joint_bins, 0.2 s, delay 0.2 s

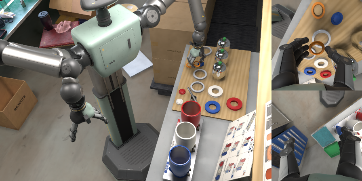R joints -2 135 22 124 -73 46 51, 383 -349 1368, -1 -1 -100, 0 100 -1, 126, tips 0 -75 145, 23 74 147, 0 74 147, -23 74 147. L joints 32 106 -101 112 -22 -7 -21, 139 566 916, 0 0 -100, 35 94 0, 45, tips 0 33 145, 23 -31 147, 0 -30 147, -23 -30 147. Torso joints 923. Base. Camera 1048 -481 2300, -56 32 -76, 62 78 -12

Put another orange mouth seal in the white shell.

128 128 128 128 128 128 128 255 128 128 128 128 128 128 128 128 128 128 128 128 137 118 153 141 92 119 154 89 128 128 128 128 129 128 128 129 128 128 130 128 128 128 128 128
